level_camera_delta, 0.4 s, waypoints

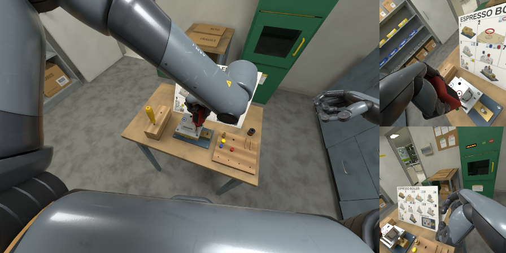R 401 308 271, -75 64 18, 23 0 97, 7, tips 17 29 108, 25 63 109, 6 44 74, -13 41 67. L 37 374 321, 1 100 1, 80 0 -60, 35, tips 10 -18 123, 26 -69 124, 6 -71 124, -14 -43 57. Base. Head 5 56. Camera 1434, 0 83 56, 100 0 0

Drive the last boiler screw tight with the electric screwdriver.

R500500501500500500499t500500500i500500500m500500500r500500500 L500508500500502501485t511453481i498523491m500524490r500500500 B500500500
